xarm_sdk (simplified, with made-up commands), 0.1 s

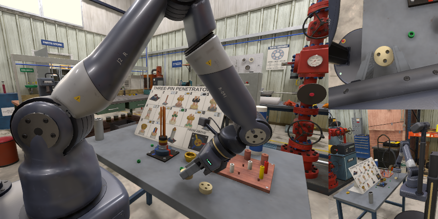R 334 -151 51, -12 69 -71, 98 18 0, 37. Base. Camera -39 -364 319, 76 62 -18, 63 -78 -1
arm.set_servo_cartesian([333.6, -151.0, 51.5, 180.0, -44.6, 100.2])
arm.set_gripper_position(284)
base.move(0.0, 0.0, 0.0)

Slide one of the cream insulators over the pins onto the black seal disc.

arm.set_servo_cartesian([344.1, -132.8, 96.0, 180.0, -44.9, 99.0])
arm.set_gripper_position(243)
base.move(-0.1, 0.0, 0.0)
